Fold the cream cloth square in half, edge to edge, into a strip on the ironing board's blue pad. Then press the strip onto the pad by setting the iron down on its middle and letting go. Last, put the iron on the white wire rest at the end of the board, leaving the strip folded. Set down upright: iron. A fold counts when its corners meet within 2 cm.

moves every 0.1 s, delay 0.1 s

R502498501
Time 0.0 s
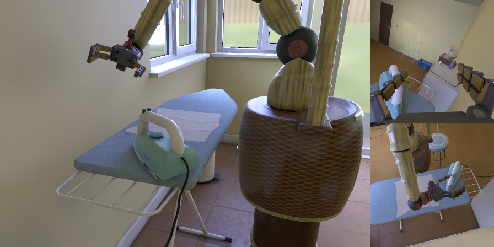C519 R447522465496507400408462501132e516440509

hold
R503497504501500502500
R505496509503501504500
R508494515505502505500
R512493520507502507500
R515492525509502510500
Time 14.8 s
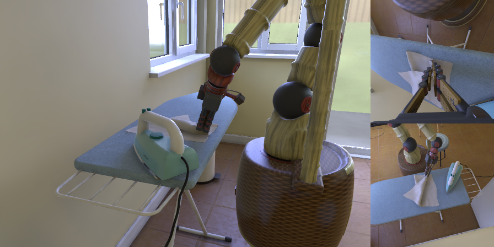C519 R516578482483586547475543413002e599451485

R501499500
R500498499
hold
hold
R501499499
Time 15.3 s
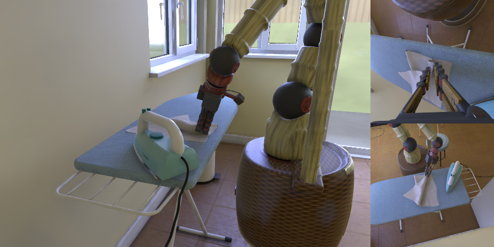C519 R516578481483586547475543413014e599451485

R500499497
R499497494497500501500
R498495492494500501500
R497492488491501502500
R497489485489501503500
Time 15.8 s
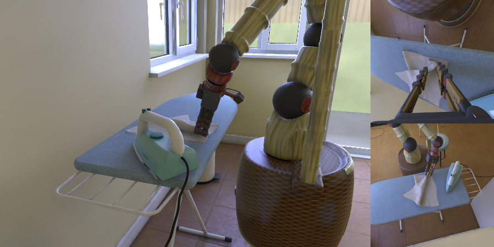C519 R515577478482589543474538411025e599451485

R497478487490500503500
R498468495493500502524
R497470513495504502500
R497480531495508503500
R496491544495510503500
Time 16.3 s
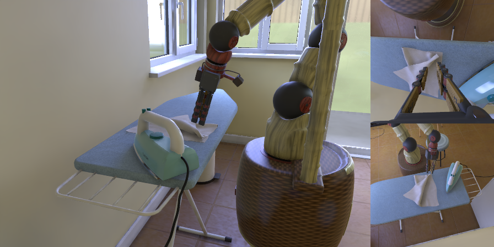C519 R513565477479593530469523408028e611451489

R496497551495511504500
R495500554495512504500
R496500554495513505500
R496500554496513505500
R496500554496512504500
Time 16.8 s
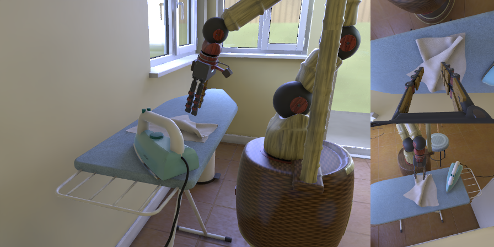C519 R510564503478595524450510414049e617451480

R495501554495512504500
R495501554495512504500
R496502553495513505500
R497503549496513505500
R497506540497510503500
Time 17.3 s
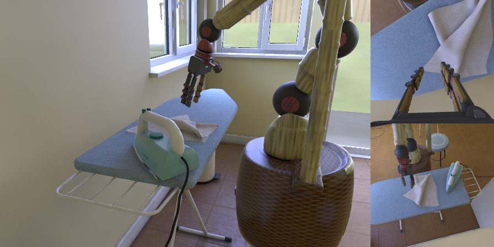C519 R507565530476595519432497427049e605449474

R497511529498507502500
R495518521
R494522516
R495520510
R497514505
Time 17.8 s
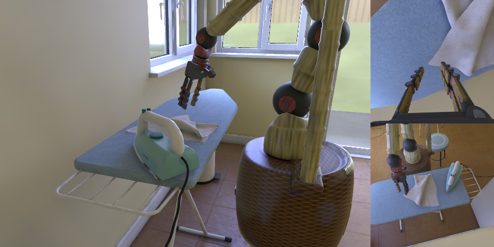C519 R503573544475595518426493433049e592449481

R500506501
R501501500
hold
hold
R500500500
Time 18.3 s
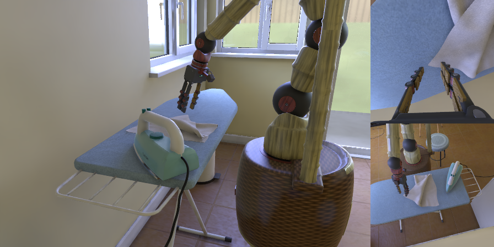C519 R503576544475595518426493433049e589449483

R498506501
R496511503
R496513503
R496511503
R498507501
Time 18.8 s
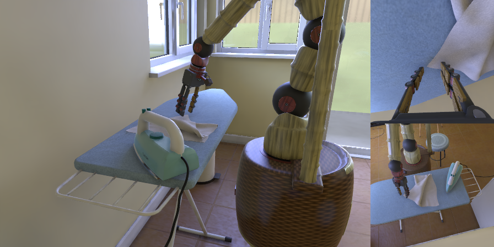C519 R501581545475595518426494433049e585450485

R499504501
hold
R501503501500500500492
R500502500
R499502498500500501483
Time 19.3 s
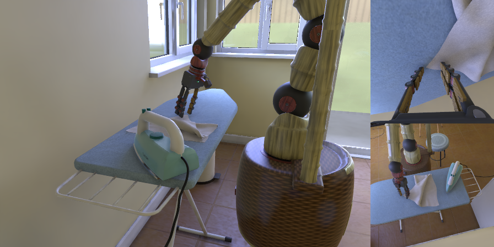C519 R500582545474595517427492432050e583451487

R497502497
R497502496500500501475
R497502496499500502500
R498502497498500502490
R499502498498501502490
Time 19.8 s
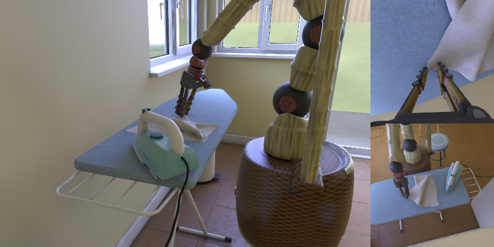C519 R498582544472595516427490432025e583451487

R499502498498501502490
R498502497497500504490
R497502496496500505490
R498502496496500504500
R498502496497500503490
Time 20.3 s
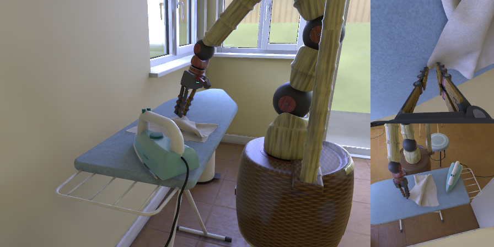C519 R497582543467594512427482434018e584451487

R499501497498500502492
R500501498499500502492
R501501498499500501492
hold
R501501499499500500494
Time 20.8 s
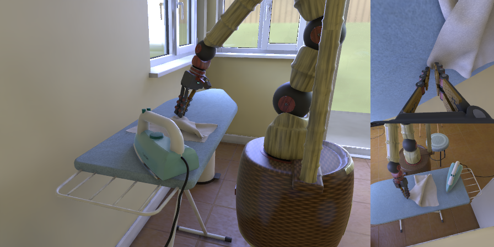C519 R496582542464593509428479434010e584451487

hold
hold
hold
hold
R502501500500500500495
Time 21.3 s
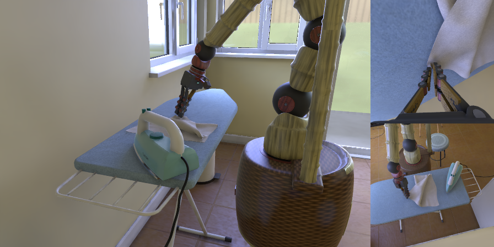C519 R496582542464593509428478434004e584451487

hold
hold
hold
hold
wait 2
R501494500501500499500
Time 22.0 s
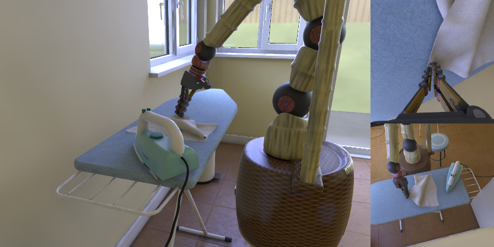C519 R496582542464593509428478434001e584452487

R500488499502500498500
R496477495503500497500
R491468489504500496500
R483464483506500495500
R476466477507500493500
